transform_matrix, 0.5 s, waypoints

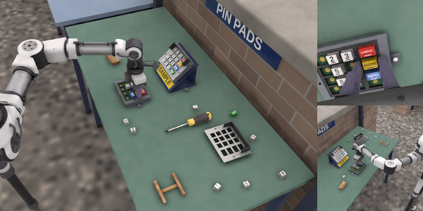R 699 311 37, 2 0 -100, 18 -98 0, 31. Base. Camera 572 -576 913, 16 66 -73, 97 -23 1
matrix: 0.984 0.179 0.015 0.699 0.179 -0.984 -0.001 0.311 0.015 0.004 -1.000 0.037; gripper: 0.031
base: 0.000 0.000 0.000

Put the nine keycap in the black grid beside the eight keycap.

matrix: 0.988 0.156 0.016 0.685 0.156 -0.988 -0.001 0.261 0.016 0.004 -1.000 0.056
